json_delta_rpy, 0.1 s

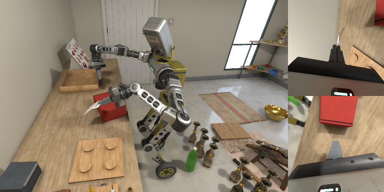R 501 -74 172, -4 25 -97, 79 60 13, 0. L 480 318 202, 92 -4 -38, -37 15 -92, 0. Base. Camera 412 1077 706, -19 -83 -53, -98 20 3

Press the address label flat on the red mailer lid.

{"left": {"position": {"x": 3.0, "y": -12.4, "z": 0.0}, "rotation": {"roll": 0.2, "pitch": 0.6, "yaw": -0.6}}}
